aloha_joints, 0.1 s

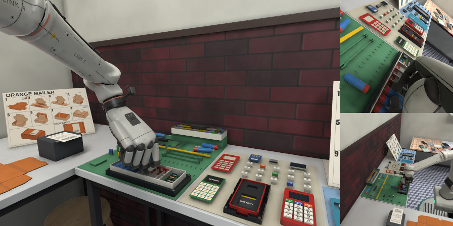R joints -25 10 102 -52 94 95, 537 136 19, 3 21 -98, 1 -98 -21, 6, tips 25 48 154, 25 85 157, 9 64 89, -13 60 80, -32 59 72. Torso joints 291. Base. Camera 97 -271 309, 83 53 -20, 53 -85 -3
[-0.444, 0.173, 1.788, -0.903, 1.634, 1.652, 0.04, 0.025, 0.048, 0.154, 0.025, 0.085, 0.157, 0.009, 0.064, 0.089, -0.013, 0.060, 0.080, -0.032, 0.059, 0.072, 0.291, 0.000, 0.000, 0.000]

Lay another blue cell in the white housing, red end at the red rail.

[-0.444, 0.174, 1.787, -0.904, 1.636, 1.651, 0.07, 0.025, 0.044, 0.155, 0.025, 0.087, 0.157, 0.009, 0.064, 0.089, -0.014, 0.060, 0.080, -0.031, 0.059, 0.072, 0.291, 0.000, 0.000, 0.000]
